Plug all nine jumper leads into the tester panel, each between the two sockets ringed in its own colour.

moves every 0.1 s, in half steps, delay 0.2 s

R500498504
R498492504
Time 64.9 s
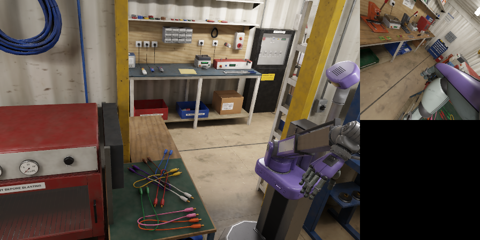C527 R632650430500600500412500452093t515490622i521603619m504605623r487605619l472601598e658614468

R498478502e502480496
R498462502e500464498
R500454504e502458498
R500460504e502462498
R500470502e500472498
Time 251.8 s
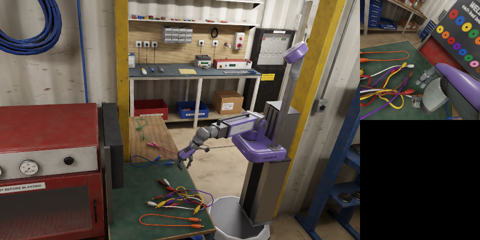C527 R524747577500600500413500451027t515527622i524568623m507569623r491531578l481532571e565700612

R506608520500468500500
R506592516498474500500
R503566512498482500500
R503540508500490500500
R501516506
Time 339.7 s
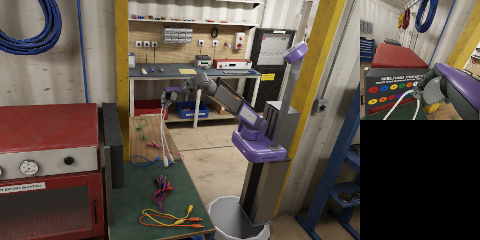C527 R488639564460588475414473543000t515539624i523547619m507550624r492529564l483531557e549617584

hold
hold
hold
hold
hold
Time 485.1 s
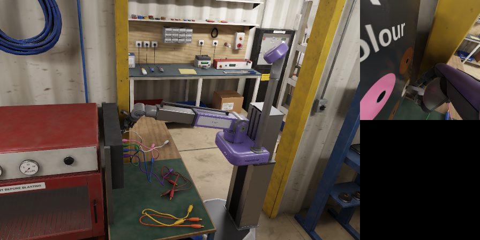C527 R423716627462590480477512597014t513532621i525560622m507562623r492529564l483531556e474675619

hold
hold
hold
R491502493
R498502496
R502500500
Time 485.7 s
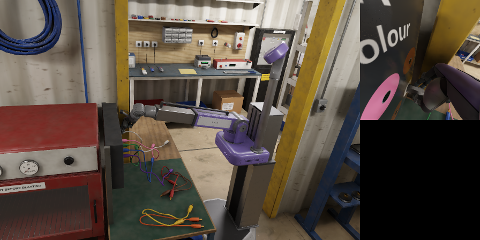C527 R422716627462590480477512597014t514532622i525560622m507562622r492529564l483531556e473675619

R506498503t505535481i495482494m498482491
Rt501513496i498494499m499494498r500500499
R502498502t499500500i499500500m500501500r500499500l500500499
Rt499499500i501500500m502501500r499500500l499500500
R504496502i501500500m501501500r500501500l500500501
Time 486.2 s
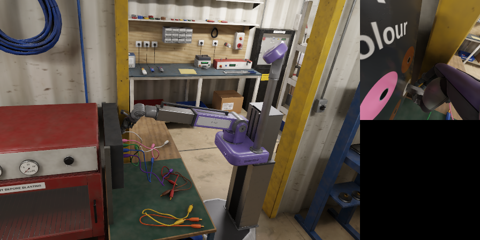C527 R423716627462590479476512596017t515530622i525562623m506563623r493529564l483531556e475675620

R511488505t499500499i501501499m501501499r500501500l500500501
R521480508500502498500t499498499i500503499m500503499l501500500
R547474512500508496500t500497499i500503499
R577478511501514494500t500497500i499503500m500502501r500500503l500499504
R605498506501520490500t500499501m500500501l500500508
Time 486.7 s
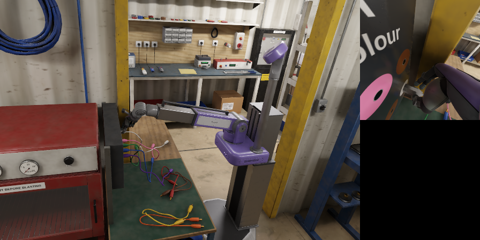C527 R427713628463591480478512597022t514528621i526564622m507566622r492529565l483531556e478672621

R621524502501526486500t500501501i498501501r499501510l500499508
R626546496498528482500l500501508
R622558492496528482500t501502500r499501506
R617570489494526482500r500501503
R613576487492524481500r500501503l500501502
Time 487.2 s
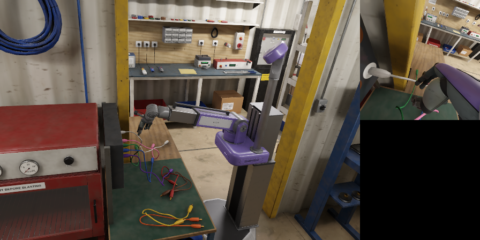C527 R456720628469594486500514599023t515528622i524566623m507566623r492530575l483531566e497676617

R611582485490522481500l500501502
R609584486490522483500l500501504
R609586484490522483500
R607584484490522483500
R605586482490522481500
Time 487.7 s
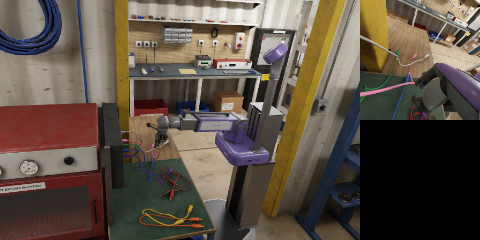C527 R484741624479597484521520596023t515528622i524566623m507566623r492531578l482532570e514691616

R605586482490524481500
R605586482490524481500
R603584482490524481500
R589578483492522481500
R571568487494520482500
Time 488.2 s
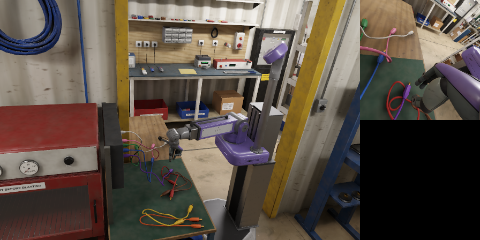C527 R510763619490597480543523587023t515528622i524566623m507566623r492531578l482532570e528708616

R543552492497514488500
R524536498
R510520499498502496500
hold
hold
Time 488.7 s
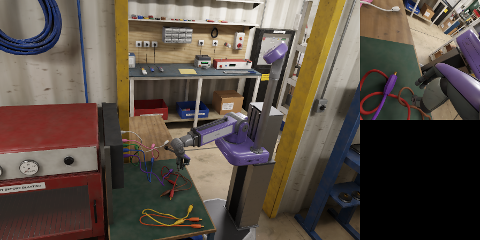C527 R521775616496597478554521582023t515528622i524566623m507566623r492531578l482532570e532717617

hold
hold
hold
R498500502
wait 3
R503508508
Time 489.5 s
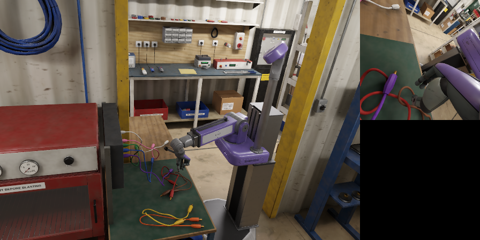C527 R521775616496597478554521582023t515528622i524566623m507566623r492531578l482532570e532718617

R503518514
R503526514
R503530510
R502530504
R500526500
R500518496
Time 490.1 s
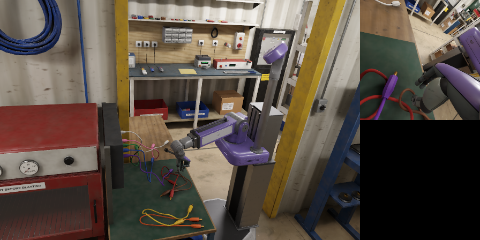C527 R522781618496597478554521582023t515528622i524566623m507566623r492531578l482532570e533723618

R500512498
hold
Rt500502500i500497500m499498500
Rt500505500i500495499m499495500
R498502498t500505500i500494499
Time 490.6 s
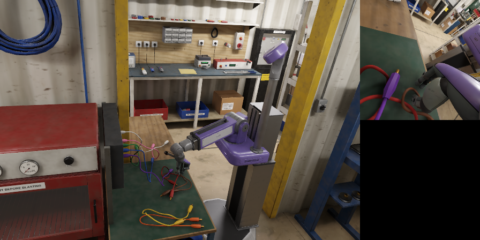C527 R522784618496598478554520582022t515528622i524565623m507566623r492531578l482532570e532725618

Rt500505500i500495499m500495500
Rt500505500i500498500m500495500
Rm500495500
Rt500504500m500495500
Rt500505500i500497499m500495500
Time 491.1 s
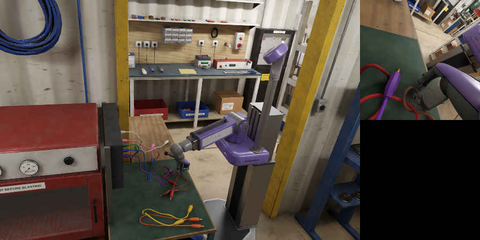C527 R521785617496597478554521582008t515535622i524559622m506559623r492531578l482532570e532725617

Ri500496499m500495500
Rt500506499m500494499
Rt500507499i500502500m500493499
Rt500503499i500501500m500493499
Ri500502501
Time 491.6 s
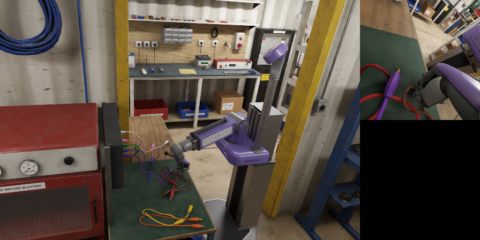C527 R521785617496597478554521582003t515538623i524557622m506554624r492531578l482532570e532725617

Ri500502501m500497498
hold
Ri500498500
Ri500495499
hold
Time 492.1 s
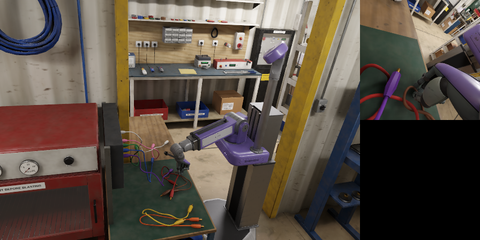C527 R521785617496597478554521582004t516537623i524560622m507553624r492531578l482532570e532725617

Ri500495499
Ri500495499
Rt499503499i499494499
Ri499494498
Rt500507498i499496499m499495498
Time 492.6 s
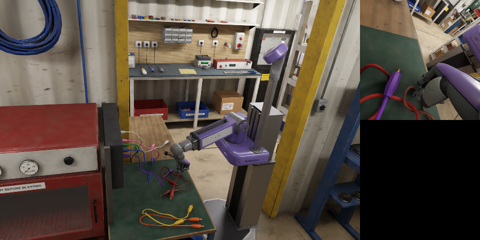C527 R521785617496597478554521582002t516537623i525555621m507554624r492531578l482532570e532725617

Rt501516494i498493498m499490496r500499497l500500498
Rt502524489i496489496m498486493r500499496l501499496
Rt503527487i496487495m498485492
Rt503527487r500499496l502499496
Rm498485492r500499496l501499496
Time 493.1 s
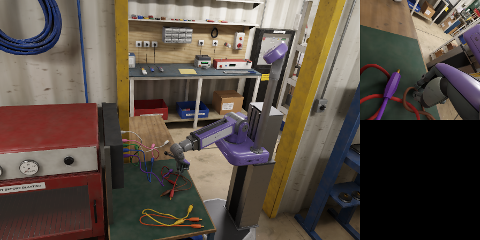C527 R521785617496597478554521582001t515537623i524554621m507553624r492531576l483532567e532725617

Rr500499496
Rr500499496l501499496
Rr500499496l501500496
Ri496487495r500499496
Rr500499496l500500498
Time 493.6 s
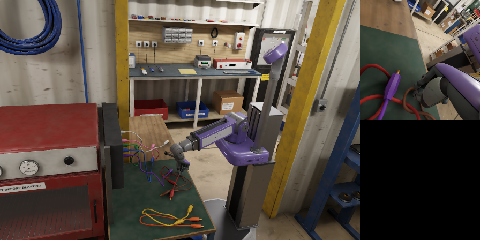C527 R521785617496597478554521582000t516538623i524553621m508553624r492529571l484530562e532725617

Rr500499496l500500498
Rt502527487r500500496
R500498500500496500500t503529485i496487494m496484491l500501499
R498492500500490498500r500500497
R498482500499480494500t503530485m496483491r500500497
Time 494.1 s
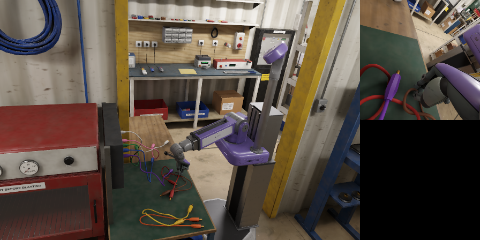C527 R521785617496597478554521582000t516538623i524553621m508553624r492528566l484530557e532725617

R498468496497464490500
R497452490497450490500r500501498
R494432480499438492500
R495418472500436496500
R495406466498438500500
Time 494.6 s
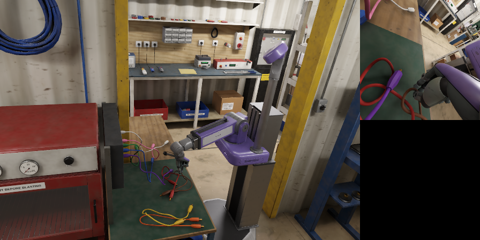C527 R521777615509597477529519594000t515538623i525553621m507553624r492528564l483531557e533718613

R497400464496442504500
R496392460497446508500
R498392460495452511500
R496390458491458513500
R496388460489464513500
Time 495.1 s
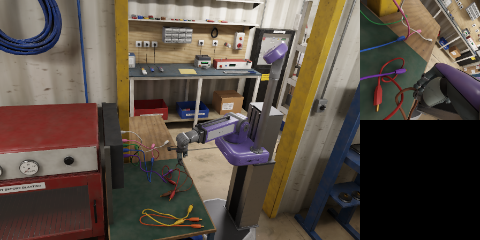C527 R520752606517597483479520596000t516539622i525553621m508553625r492529564l483531557e541697605

R496386460487470513500
R496382460485472513500
R496382460485474513500
R496384462485478513500
R495384464483482514500
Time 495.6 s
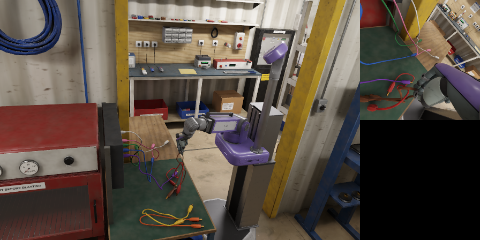C527 R519723595512597478449525583000t516540622i525553621m507552624r492529564l483531557e547674602

R495380466481486514500
R495382466483488512500
R495380466483490512500
R495382468483492512500
R495384472483494512500
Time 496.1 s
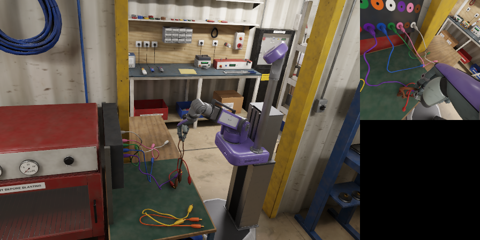C527 R517694585505594467436528571000t516540622i525553621m507552624r492529564l483531557e550650601

R496396476485496509500
R496414480487498509500
R497438486491498507500
R497464494
hold
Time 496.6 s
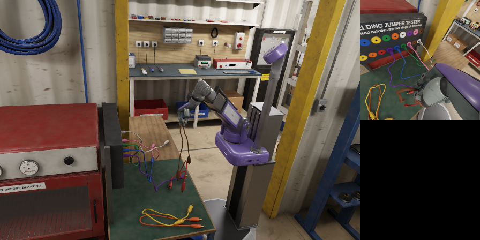C527 R516668578498590456430530565000t516539622i525553621m507552624r492529564l483531557e552631600

R500496502498500500500
hold
hold
hold
hold
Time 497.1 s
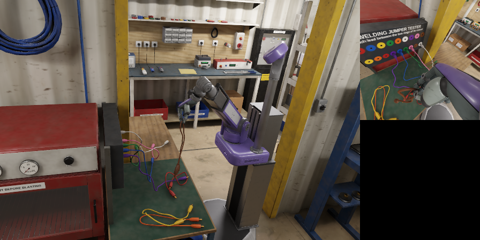C527 R516665577497589454429531564000t516540622i525553621m507552624r492529564l483531557e552629600

hold
hold
hold
hold
hold
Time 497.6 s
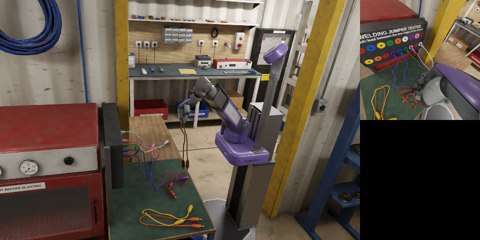C527 R516665577498589454429531564000t516540622i525553621m507552624r492529564l483531557e552629600

hold
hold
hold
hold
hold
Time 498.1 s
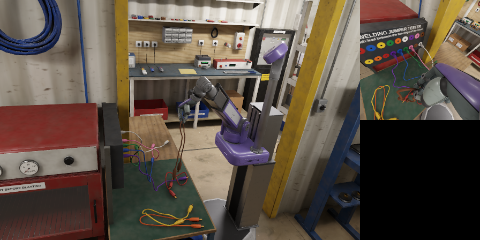C527 R516665577498589454429531564000t516540622i525553621m507552624r492529564l483531557e552629600

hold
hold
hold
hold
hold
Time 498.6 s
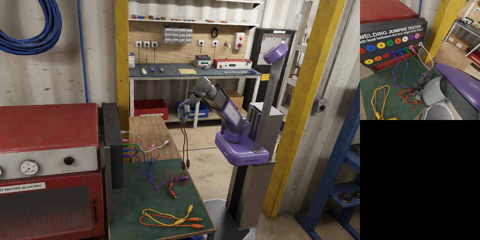C527 R516665577498589454429531564000t516539622i525553621m507552624r492529564l483531557e552629600

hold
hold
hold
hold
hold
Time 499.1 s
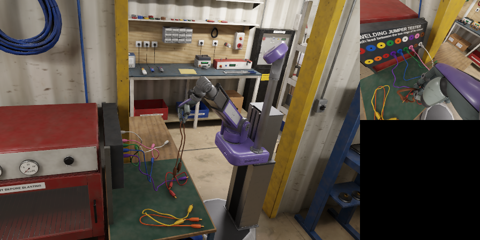C527 R516665577498589454429531564000t516539622i525553621m507552624r492529564l483531557e552629600

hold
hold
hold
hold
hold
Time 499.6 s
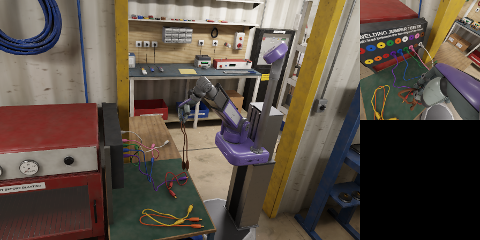C527 R516665577498589454429531564000t516539622i525553621m507552624r492529564l483531557e552629600

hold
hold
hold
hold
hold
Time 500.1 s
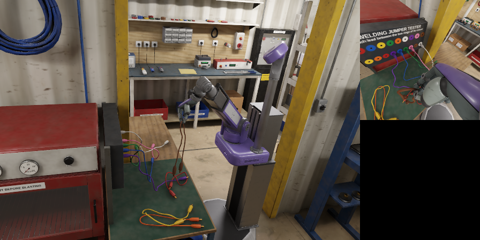C527 R516665577498589454429531564000t516539622i525553621m507552624r492529564l483531557e552629600

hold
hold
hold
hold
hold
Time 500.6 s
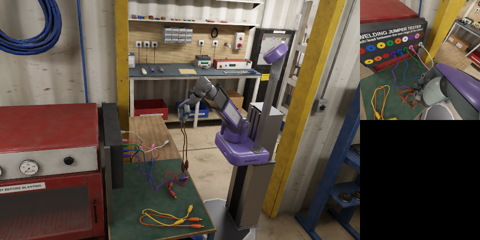C527 R516665577498589454429531564000t516539622i525553621m507552624r492529564l483531557e552629600

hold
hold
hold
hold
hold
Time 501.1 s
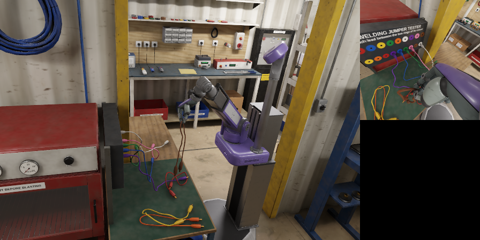C527 R516665577498589454429531564000t516539622i525553621m507552624r492529564l483531557e552629600

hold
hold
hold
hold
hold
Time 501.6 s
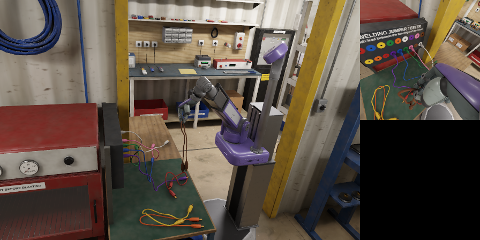C527 R516665577498589454429531564000t516539622i525553621m507552624r492529564l483531557e552629600

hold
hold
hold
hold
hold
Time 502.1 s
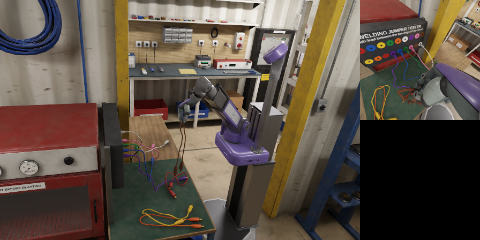C527 R516665577498589454429531564000t516539622i525553621m507552624r492529564l483531557e552629600

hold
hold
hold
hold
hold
